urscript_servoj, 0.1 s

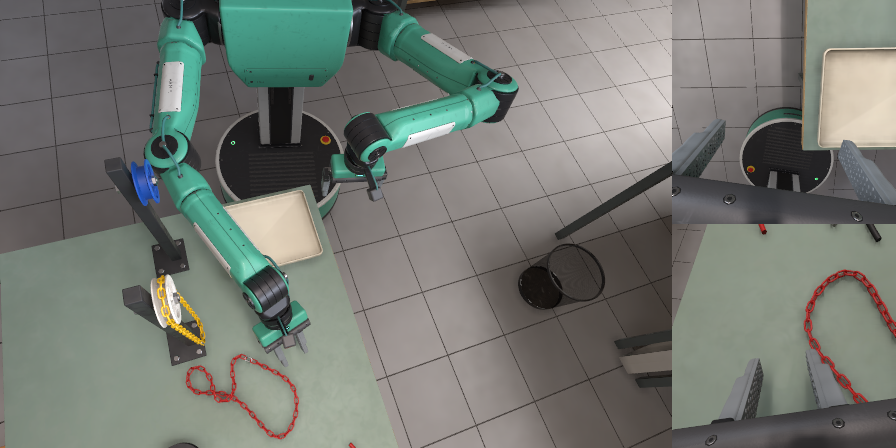R joints 86 7 -81 41 -105 56 6, 906 -40 873, 54 25 -81, 47 -88 4, 42. L joints 105 33 -86 100 -75 100 -111, 560 117 1004, 0 0 -100, 0 -100 0, 110. Torso joints 494. Camera 1006 -81 1851, -38 16 -91, 12 98 13
servoj([1.5071, 0.1210, -1.4214, 0.7084, -1.8244, 0.9843, 0.1025]) # right
rq_move(157) # right
servoj([1.8375, 0.5694, -1.5011, 1.7401, -1.3132, 1.7399, -1.9410]) # left
rq_move(0) # left
set_torso([0.494])

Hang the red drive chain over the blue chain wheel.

servoj([1.4845, 0.1605, -1.4125, 0.6985, -1.8053, 0.9631, 0.0220]) # right
